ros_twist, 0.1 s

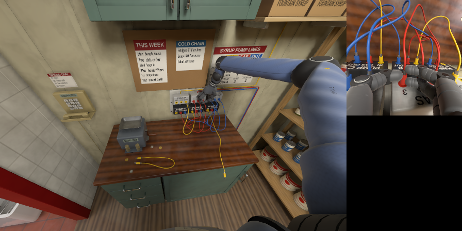R 950 -395 1152, 13 21 -97, -6 98 20, 4, tips 0 -15 159, 15 10 160, -15 13 161. Base. Camera 139 -20 1736, 75 -10 -65, -13 -99 0

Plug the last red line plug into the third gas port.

twist: {linear: {x: 0.015, y: 0.005, z: 0.001}, angular: {x: 0.00, y: 0.00, z: 0.00}}
gripper: {position: 0.000}
thumb: {thumb_x: 0.000, thumb_y: 0.000, thumb_z: 0.000}
index: {index_x: 0.000, index_y: 0.000, index_z: 0.000}
middle: {middle_x: 0.000, middle_y: 0.000, middle_z: 0.000}
cmd_vel: {linear: {x: 0.000, y: 0.000}, angular: {z: 0.00}}
